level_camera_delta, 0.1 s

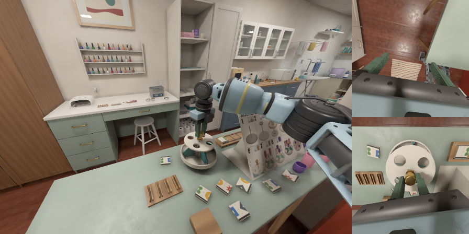R 116 311 461, 0 100 0, 80 0 60, 29. L -477 304 -53, -1 100 1, 93 0 37, 110. Base. Camera 473, 0 44 90, 100 0 0

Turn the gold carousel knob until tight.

R501500500500498500471 L500500500 B500500500
